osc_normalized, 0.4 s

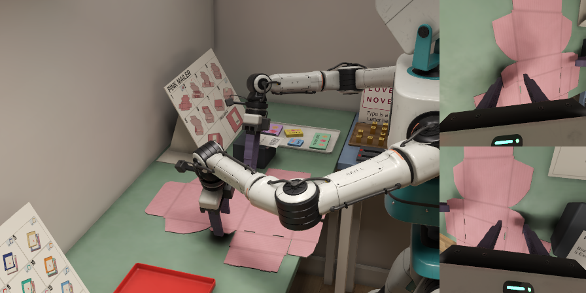R 536 -175 53, 1 38 -92, -1 -92 -38, 61. L 541 125 54, 0 -39 -92, -1 -92 39, 61. Base. Camera 155 1489 969, 25 -86 -44, -96 -27 -1

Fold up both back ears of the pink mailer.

[0.004, 0.211, 0.117, 0.021, 0.006, 0.005, 0.45, -0.001, -0.213, 0.116, -0.019, -0.009, 0.000, 0.46, 0.000, 0.000, 0.000]
